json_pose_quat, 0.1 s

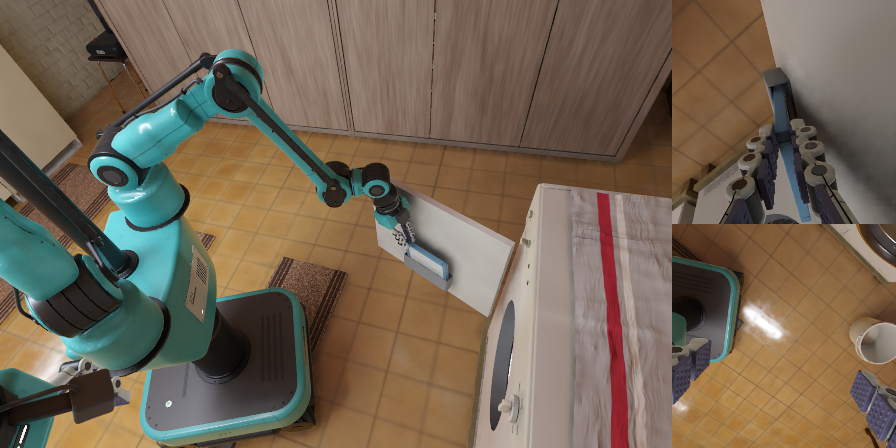R 248 -479 1104, 0 0 -100, 0 -100 0, 116. L 668 85 580, 27 -6 -96, 77 61 18, 12. Camera 520 -564 1500, -4 64 -77, 98 -13 -15
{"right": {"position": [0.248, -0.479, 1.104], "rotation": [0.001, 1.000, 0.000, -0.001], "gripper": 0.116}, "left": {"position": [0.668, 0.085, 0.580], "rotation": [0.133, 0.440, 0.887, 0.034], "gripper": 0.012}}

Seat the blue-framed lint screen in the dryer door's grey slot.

{"right": {"rotation": [0.001, 1.000, 0.000, 0.000]}, "left": {"position": [0.669, 0.087, 0.566], "rotation": [0.132, 0.440, 0.888, 0.025], "gripper": 0.000}}
